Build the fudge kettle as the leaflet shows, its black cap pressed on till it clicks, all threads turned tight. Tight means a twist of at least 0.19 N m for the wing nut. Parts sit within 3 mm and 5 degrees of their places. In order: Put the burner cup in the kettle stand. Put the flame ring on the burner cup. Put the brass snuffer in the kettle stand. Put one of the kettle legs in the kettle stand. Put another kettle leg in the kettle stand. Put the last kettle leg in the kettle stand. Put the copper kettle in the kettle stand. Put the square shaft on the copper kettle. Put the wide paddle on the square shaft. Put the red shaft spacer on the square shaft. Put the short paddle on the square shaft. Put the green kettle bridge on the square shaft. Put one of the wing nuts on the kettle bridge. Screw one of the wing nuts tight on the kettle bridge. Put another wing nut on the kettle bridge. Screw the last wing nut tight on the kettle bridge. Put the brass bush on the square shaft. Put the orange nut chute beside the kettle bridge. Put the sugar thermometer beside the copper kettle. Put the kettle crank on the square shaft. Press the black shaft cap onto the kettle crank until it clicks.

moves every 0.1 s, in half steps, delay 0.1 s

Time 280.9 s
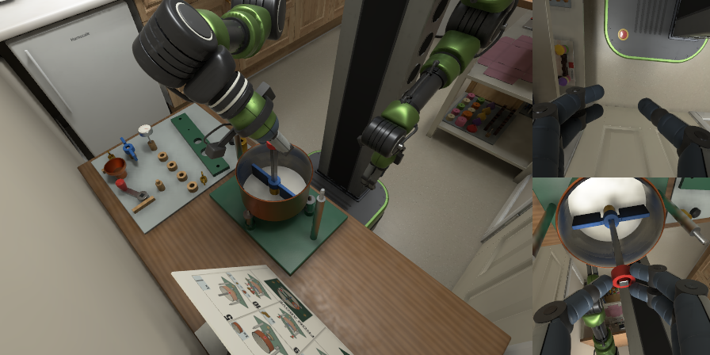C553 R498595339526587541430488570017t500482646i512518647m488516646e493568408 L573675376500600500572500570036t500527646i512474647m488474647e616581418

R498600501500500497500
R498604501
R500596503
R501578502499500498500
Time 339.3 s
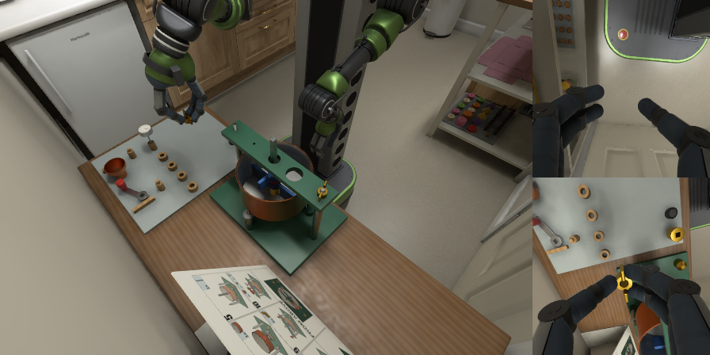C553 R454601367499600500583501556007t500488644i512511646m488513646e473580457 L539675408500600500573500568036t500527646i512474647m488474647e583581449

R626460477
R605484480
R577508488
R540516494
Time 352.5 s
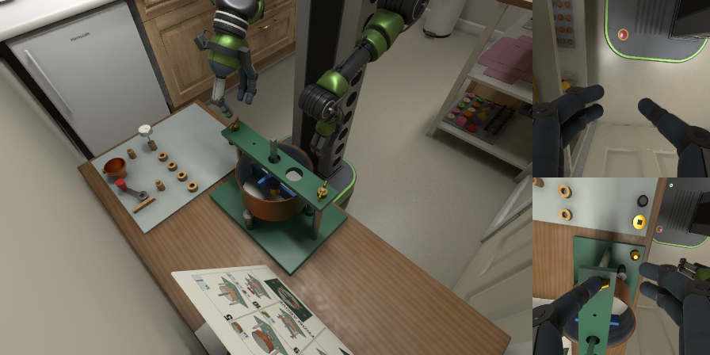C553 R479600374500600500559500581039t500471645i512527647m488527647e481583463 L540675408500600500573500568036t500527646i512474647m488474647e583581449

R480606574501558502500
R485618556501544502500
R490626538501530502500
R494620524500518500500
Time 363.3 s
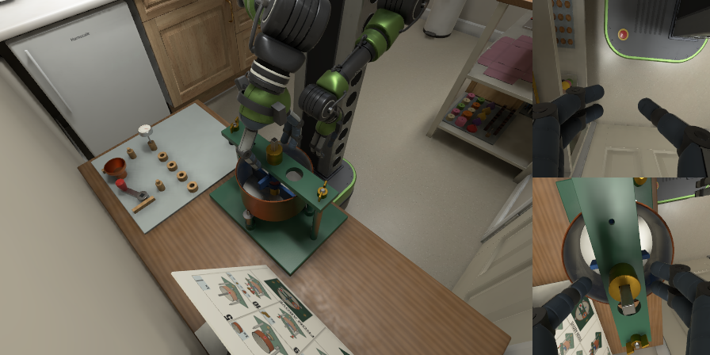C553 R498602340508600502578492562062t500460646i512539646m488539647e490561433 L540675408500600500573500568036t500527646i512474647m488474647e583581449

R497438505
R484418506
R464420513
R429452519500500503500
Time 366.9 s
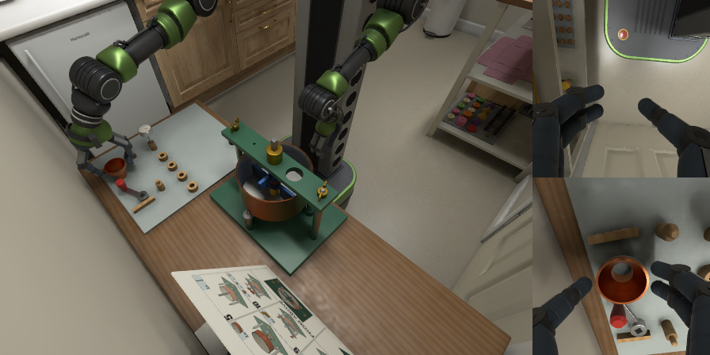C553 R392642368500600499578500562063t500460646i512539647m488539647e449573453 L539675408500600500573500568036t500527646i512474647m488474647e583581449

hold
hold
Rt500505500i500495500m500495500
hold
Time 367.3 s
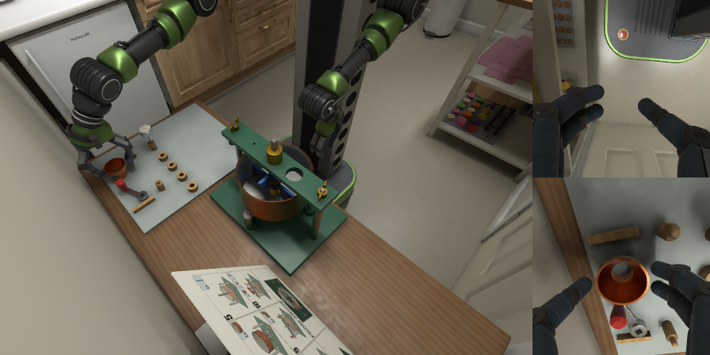C553 R392643368500600499578501562062t500460646i512539647m488539647e449573453 L539675408500600500573500568036t500527646i512474647m488474647e583581449

Rt500505500i500495500m500495500
Rt500505500i500495500m500495500
Rt500504499
Rt500510498i500492499m500493499
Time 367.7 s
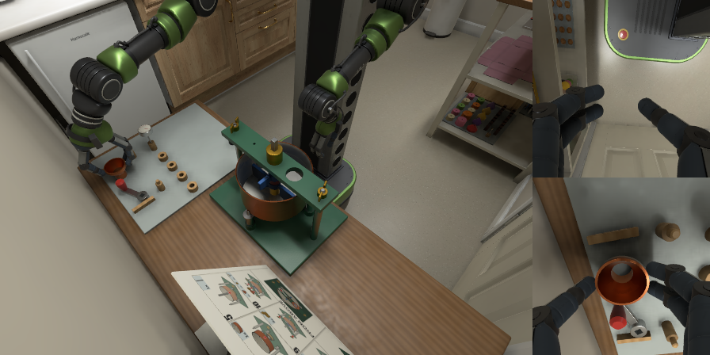C553 R392643368500600499578501562051t500466646i512534647m488534647e449573453 L539675408500600500573500568036t500527646i512474647m488474647e583581449

Rt500515497i500489498m500489498
Rt500515496i500488497m500489497
R503486500t500515496i500486497m500487497
R506462498t500513497i500487498m500488498
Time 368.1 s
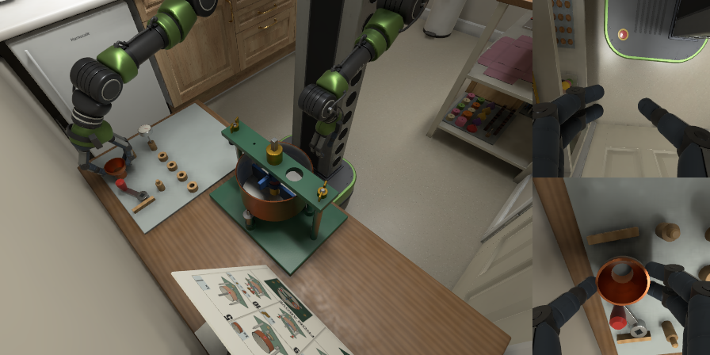C553 R392643368500600499578500562047t500468645i512533647m488532646e449573453 L539675408500600500573500568036t500527646i512474647m488474647e583581449

R521438487i500488498m500489498
R544422472500502500500t500512498
R569418458m500490498
R584416447t500511498i500489498
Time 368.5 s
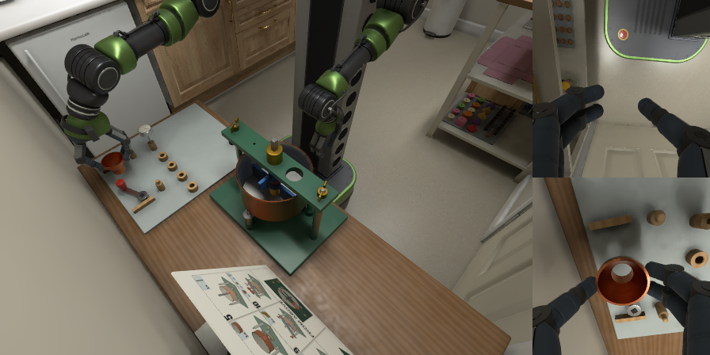C553 R396633365500600499578501562048t500468645i512533647m488532646e450574453 L539675408500600500573500568036t500527646i512474647m488474647e583581449

R590418442
R592420441500502500500m500491498
R595424441t500511498i500490498
R596424442500502500500
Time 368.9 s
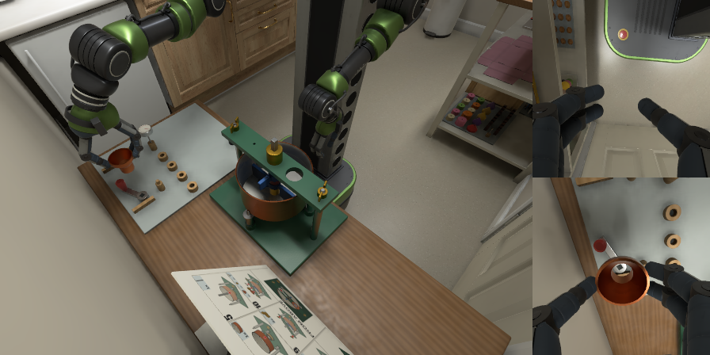C553 R411619355500600499579501561048t500468645i512533647m488532646e456572448 L540675408500600500573500568036t500527646i512474647m488474647e583581449

R600428447
R602428450500502500500
R606434454
R610436459
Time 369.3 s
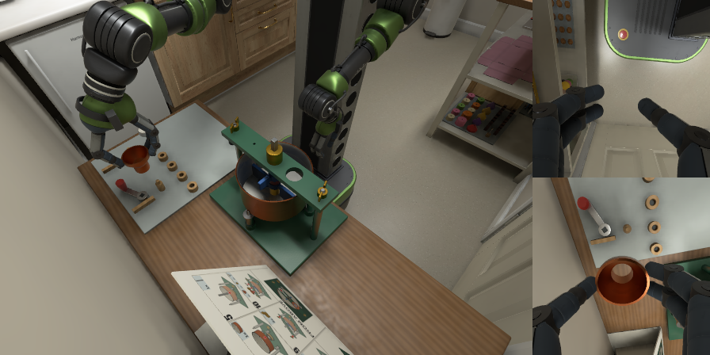C553 R428607345499600499580501561048t500468645i512533647m488532646e461567440 L539675408500600500573500568036t500527646i512474647m488474647e583581449

R616442462
R618446465
R621450471
R622456475
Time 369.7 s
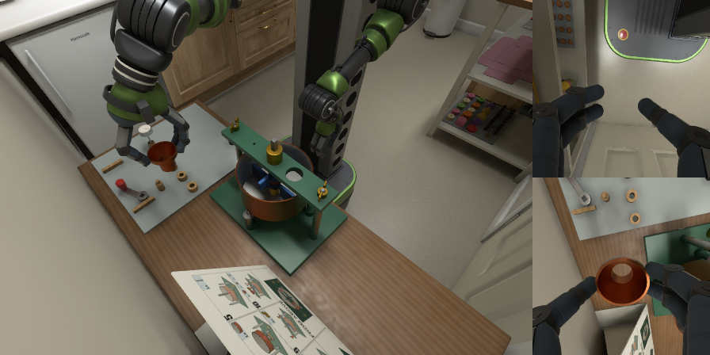C553 R448597338499600499580501560048t500468645i512533647m488532646e469562434 L540675408500600500573500568036t500527646i512474647m488474647e583581449

R626460480
R629464483500498497500
R630468487
R630470490500496500500
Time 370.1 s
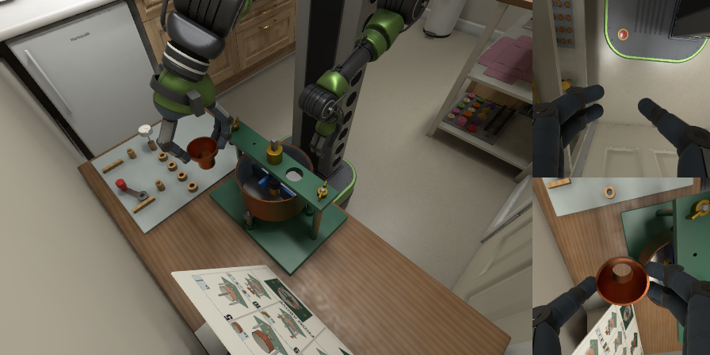C553 R470591334500600499579501561048t500468645i512533647m488532646e479558429 L540675408500600500573500568036t500527646i512474647m488474647e583581449

R630472490
R631472492500498500500
R631482492
R628496491499498498500
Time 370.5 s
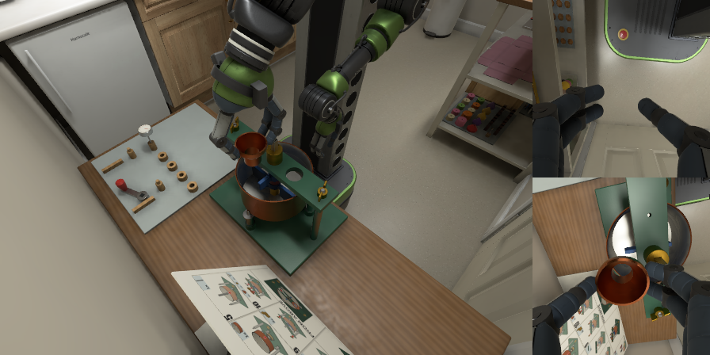C553 R492587331500600500579501562048t500468645i512533647m488532646e489552426 L540675408500600500573500568036t500527646i512474647m488474647e583581449

R604520494
R565548499
R528552502
R505538503
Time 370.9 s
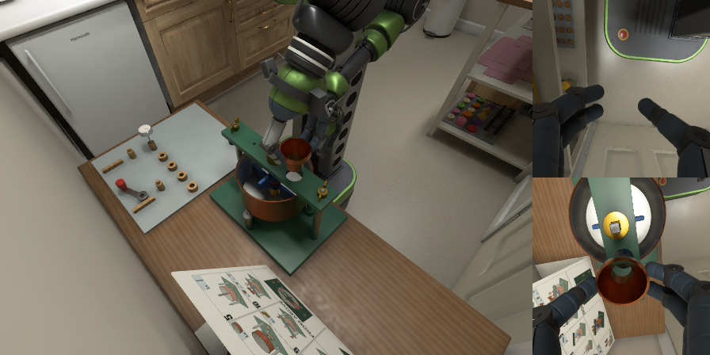C553 R508591330500600499578501562048t500468645i512533647m488532646e498547424 L540675408500600500573500568036t500527646i512474647m488474647e583581449

hold
hold
hold
hold
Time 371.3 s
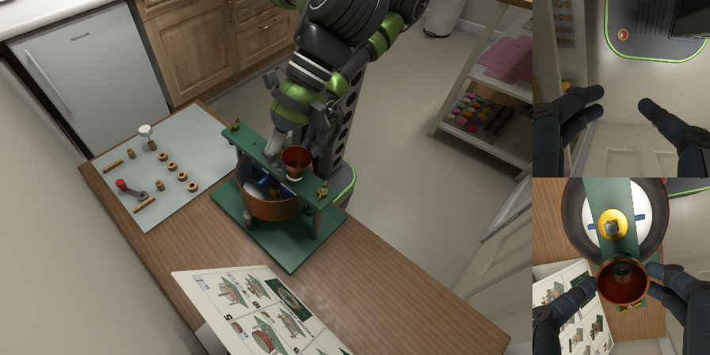C553 R508595330500600499578500562048t500468645i512533647m488532646e499547424 L539675408500600500573500568036t500527646i512474647m488474647e583581449

R500502506501500502500
R498506507503500500500
R498510507
R498512504
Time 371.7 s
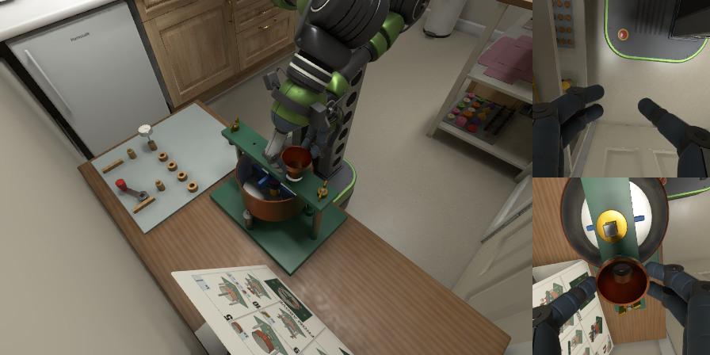C553 R508595330500600500578500563048t500468645i512533647m488532646e499547424 L540675408500600500573500568036t500527646i512474647m488474647e583581449

R498516504
R500518503
R501524504
R501528504
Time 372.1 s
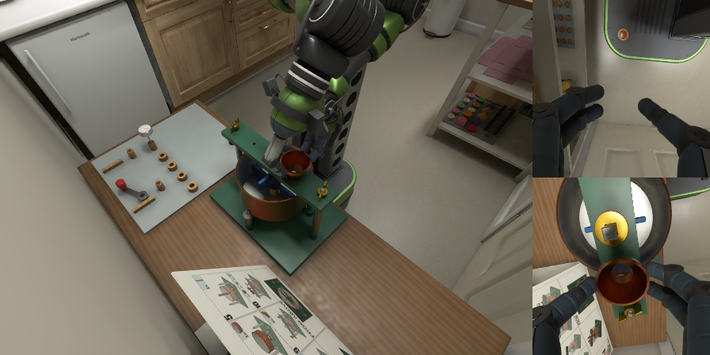C553 R508599330500600501578500563048t500468645i512533647m488532646e498547424 L540675408500600500573500568036t500527646i512474647m488474647e583581449

R500522503
hold
R500502503
hold
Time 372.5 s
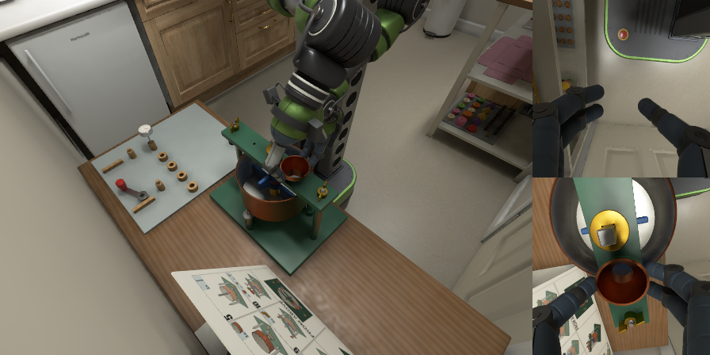C553 R508602330500600501578500563048t500468645i512533647m488532646e498547424 L540675408500600500573500568036t500527646i512474647m488474647e583581449

hold
Rt500505499i500495499m500496499
Rt500501500i500500501m500500501
Rt500499500i500502500m500502500
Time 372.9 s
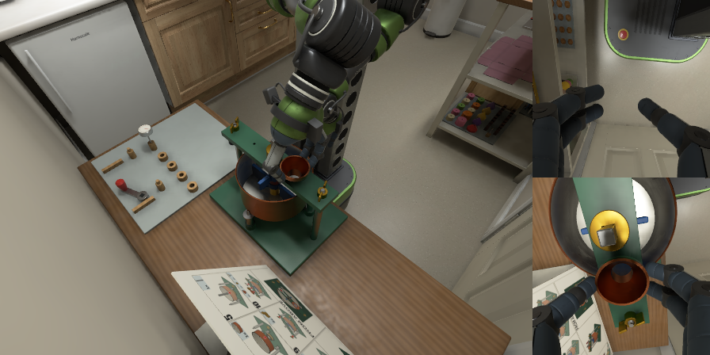C553 R508602330500600501578500563049t500467645i512533647m488532646e498548424 L540675408500600500573500568036t500527646i512474647m488474647e583581449

Rt500498500i500503500m500503500
Rt500496500i500504500m500504500
Rt500495500i500504500m500504500
hold
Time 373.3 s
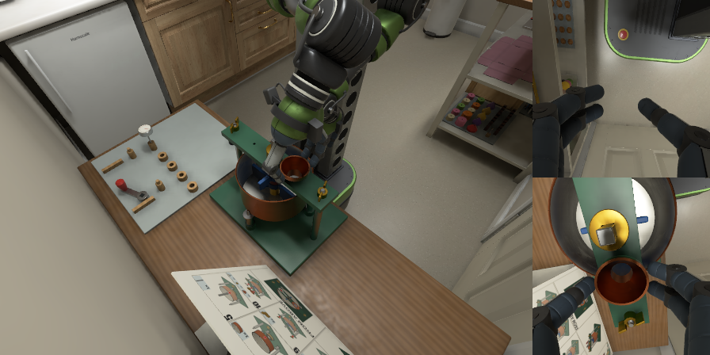C553 R508602330500600501578500563055t500464645i512536647m488536647e499548424 L540675408500600500573500568036t500527646i512474647m488474647e583581449

Rm500502500
hold
hold
R497484505501498502500m500501500
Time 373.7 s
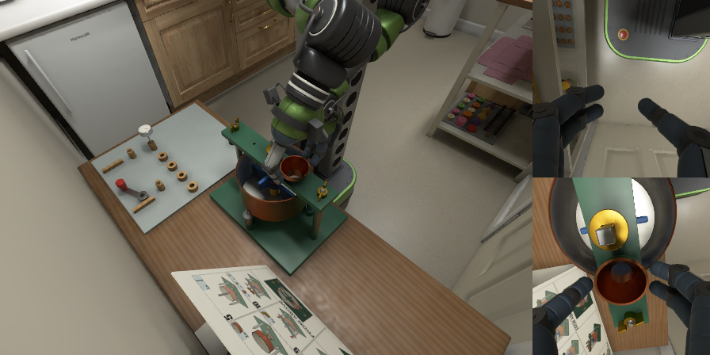C553 R508602330500600501578500563060t500461645i512538647m488538647e499548425 L540675408500600500573500568036t500527646i512474647m488474647e583581449

R494456511
R475446530500496500500
R449458560500492500500
R426482589500490500500
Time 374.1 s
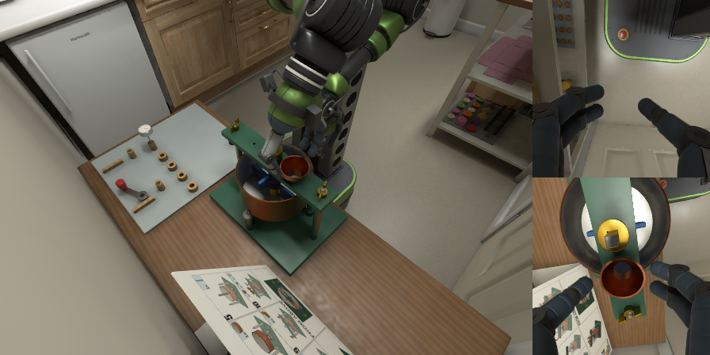C553 R506596333500600501577500564061t500461645i512538647m488538647e498549426 L540675408500600500573500568036t500527646i512474647m488474647e583581449

R412496603500488500500
R408506605500490500500
R406510602500490500500
R406516599501492502500
